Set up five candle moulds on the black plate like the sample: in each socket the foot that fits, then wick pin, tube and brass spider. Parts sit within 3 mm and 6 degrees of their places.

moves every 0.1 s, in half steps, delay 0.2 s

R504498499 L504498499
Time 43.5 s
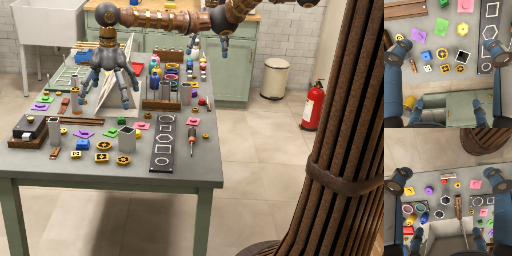C528 R527638709500600500422500438195t500390679i609500679m500609679r391500679e631576716 L435653601500600500578500562195t500610679i610500679m500390679r390500679e535588631

hold
L502496500
Re494504503 Le494504503
R502496500e492508503 Le495510505
Re493512505 Le495514505
Re493512505 Le493514507
R504498497e493516505 Le493516507
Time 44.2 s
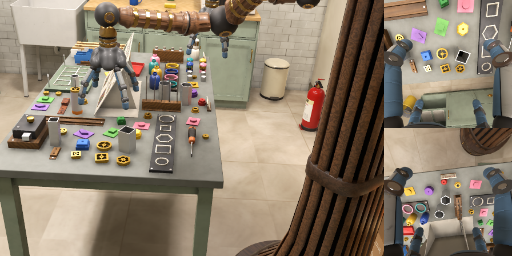C528 R527638709500600500422500438195t500390679i609500679m500609679r391500679e631578717 L435653602500600500578500562195t500610679i610500679m500390679r390500679e535590631

Re493516507 Le493518507
Re491518507 Le491522507
Re491520507 L504496499e491524509
Re489522508 Le489524510
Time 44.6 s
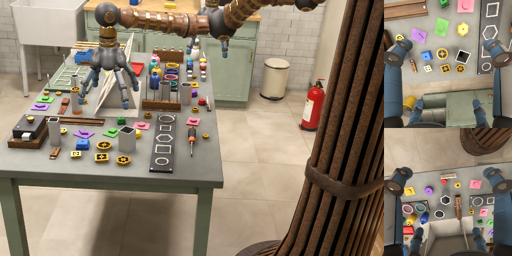C528 R527638709500600500422500438195t500390679i609500679m500609679r391500679e630582718 L435653601500600500578500562195t500610679i610500679m500390679r390500679e534594633

Re489522508 Le489524510
Re489522508 Le489524508
Re489520508 Le489524508
Re489520508 Le487524508
